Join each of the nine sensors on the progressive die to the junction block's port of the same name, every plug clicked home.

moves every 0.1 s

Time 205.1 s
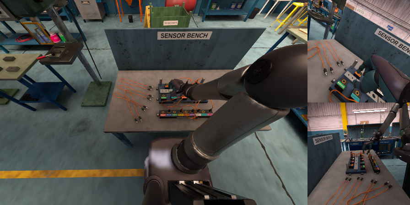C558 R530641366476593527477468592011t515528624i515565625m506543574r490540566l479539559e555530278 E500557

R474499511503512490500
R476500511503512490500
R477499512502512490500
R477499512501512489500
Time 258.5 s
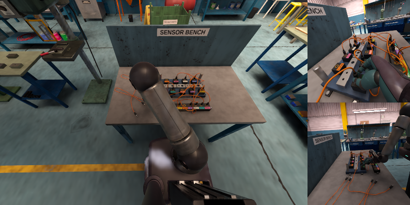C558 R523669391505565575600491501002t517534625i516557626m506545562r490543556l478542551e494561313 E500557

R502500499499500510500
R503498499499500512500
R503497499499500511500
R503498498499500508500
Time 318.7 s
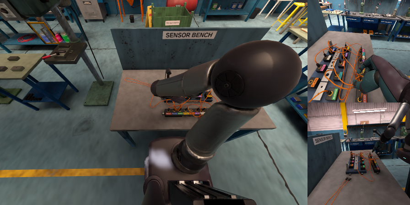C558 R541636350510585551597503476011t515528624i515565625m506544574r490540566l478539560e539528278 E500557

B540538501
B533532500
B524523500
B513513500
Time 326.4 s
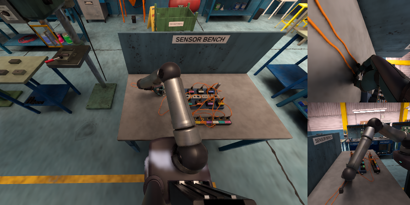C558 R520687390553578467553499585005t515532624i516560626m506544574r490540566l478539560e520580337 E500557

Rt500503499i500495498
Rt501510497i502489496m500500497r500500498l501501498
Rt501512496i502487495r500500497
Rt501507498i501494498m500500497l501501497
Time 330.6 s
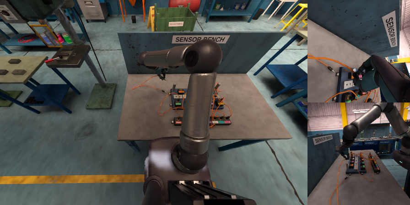C558 R521636391534592479553500585003t517533624i516559625m507545564r489542557l478542552e538545314 E500557

R504499499500500501500t499507498 B500466500
B500456500
B500448500
B500441500
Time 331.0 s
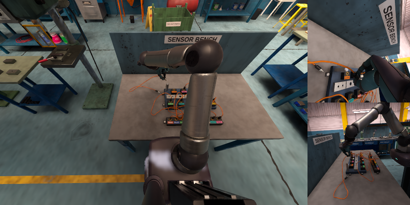C558 R521636391534592479553500585003t516533624i516559625m507545564r489542557l478542552e538545314 E500557

B500436500
B500433500
B500432500
B500433500
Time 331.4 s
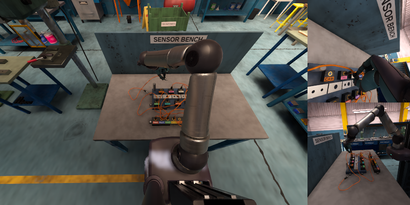C558 R520636391534592479553500585003t516533624i516559625m507545564r489542557l478542552e537545314 E500557

B500436500
B500441500
B500448500
B500455500
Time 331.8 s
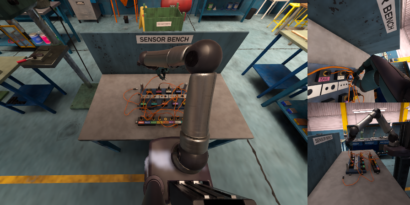C558 R520636391534592479553500585003t516533624i516559625m507545564r489542557l478542552e539545314 E500557

B500464500
B500475500
B500486500
hold
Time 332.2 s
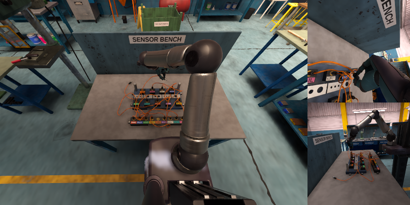C558 R520636391533592479553500585003t516534624i516559625m507545564r489542557l478542552e536545314 E500557

hold
hold
hold
hold
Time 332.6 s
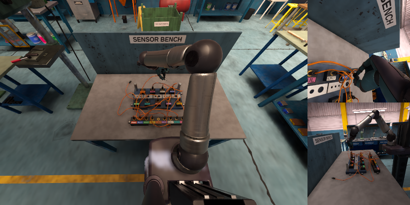C558 R520636391534592479553500585003t516534624i516559625m507545564r489542557l478542552e538545314 E500557

R500496498502498501500
R497494498504496502500
R495492497506495503500
R494492497507494503500
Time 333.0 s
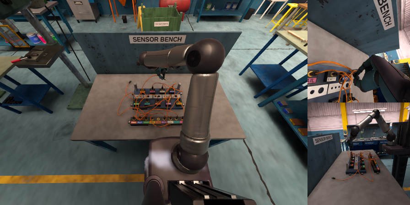C558 R519635390533593482551499586003t516534624i516559625m507545564r489542557l478542552e538543311 E500557

R492493496508493504500
R490494495509492505500
R489495495509490505500
R488496494510489506500
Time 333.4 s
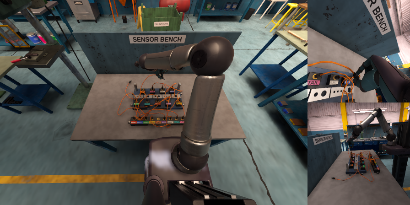C558 R516633390529596495542492590003t516534624i516559625m507545564r489542557l478542552e539540306 E500557

R486497494510488507500
R485497494511487508500
R483497494511486510500
R483498494511484511500
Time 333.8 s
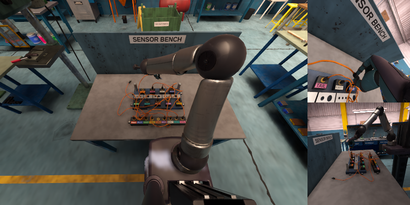C558 R510632389521597511530483594003t516534624i516559625m507545564r489542557l478542552e540536300 E500557

R482498493511483512500
R481499493510482512500
R481499493508482513500
R481501494507482514500
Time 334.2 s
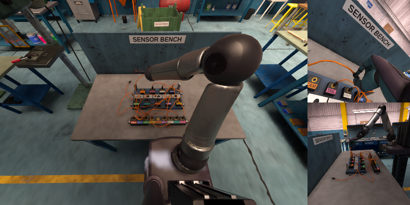C558 R503632388504597525513475596003t516534624i516559625m507545564r489542557l478542552e542533293 E500557

R482502495505482514500i501492497
R482504494503481514500m500500499r500501499l500500499
R482506494501481514500t501508498i502491497
R483507495500481514500t501509498
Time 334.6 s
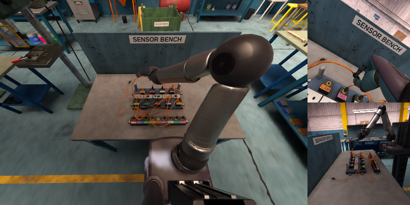C558 R495633387482594528497471596003t516533624i516558625m507545563r490543556l478542551e546533293 E500557

R483509496498481514500t501510497i502490497
R484510497497480514500t501512496i501489496
R485511498495481514500t501514496i501487496
R487513499494481514500t501515495i502485495
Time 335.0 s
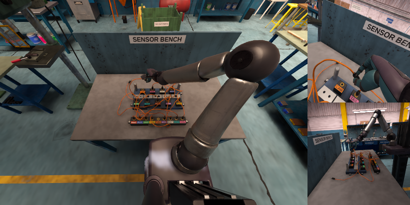C558 R488637385463591518480473594003t516534624i516558625m507545563r490543556l478542551e563541303 E500557

R489514500493482514500i503484494
R491517500491482513500t501515495
R493518501490482512500
R493520501488482510500
